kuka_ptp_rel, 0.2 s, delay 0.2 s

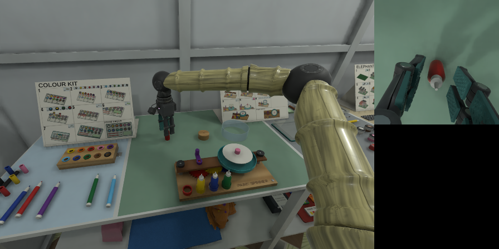R joints 112 30 71 92 -71 -82 130, 791 -61 863, 0 0 -100, 95 30 0, 43. Torso joints 435. Base. Camera 138 -20 1304, 82 -18 -54, -21 -98 0

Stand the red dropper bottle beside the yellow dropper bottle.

PTP_REL {A1 -0.04, A2 0.01, A3 -0.10, A4 0.07, A5 -0.06, A6 0.13, A7 0.04}
